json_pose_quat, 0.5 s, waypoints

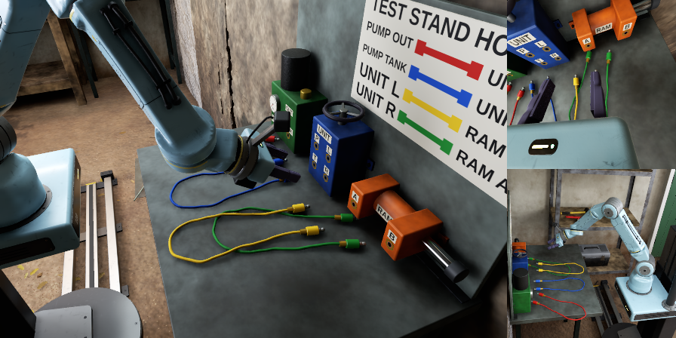R 596 -311 177, 85 -11 -52, -13 -99 0, 59. Base. Camera 372 -734 551, 27 75 -60, 93 -36 -2
{"arm": {"position": [0.596, -0.311, 0.177], "rotation": [0.030, 0.869, -0.056, 0.490], "gripper": 0.059}, "base": [0.000, 0.000, 0.000]}

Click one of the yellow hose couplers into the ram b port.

{"arm": {"position": [0.599, -0.303, 0.077], "rotation": [0.064, 0.871, -0.113, 0.474], "gripper": 0.021}}
